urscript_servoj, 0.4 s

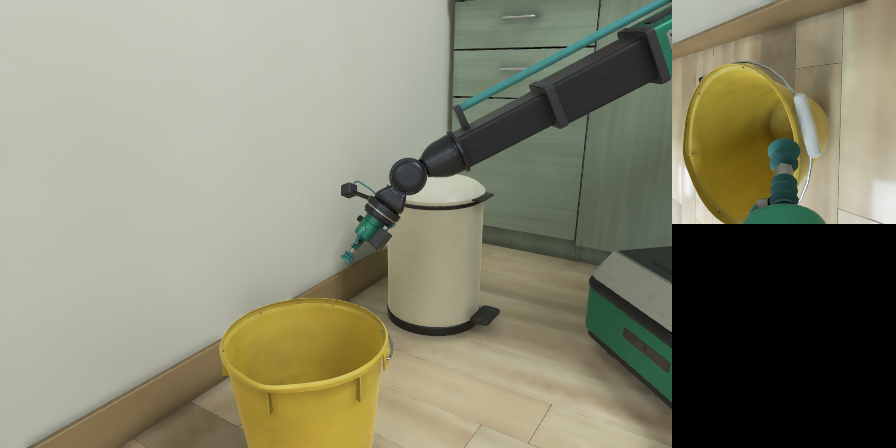R joints 7 64 155 147 17 -26 -163, 870 -73 336, 64 5 -77, -45 -78 -43, 40. Torso joints 327. Camera 996 875 729, -11 -94 -32, -99 13 -4
servoj([0.1193, 1.1167, 0.155, 0.147, 0.3032, -0.4496, -2.8363])
rq_move(0)
set_torso([0.327])

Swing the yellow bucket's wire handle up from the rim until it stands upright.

servoj([0.1432, 1.0742, 0.174, 0.166, 0.3604, -0.4157, -2.9126])
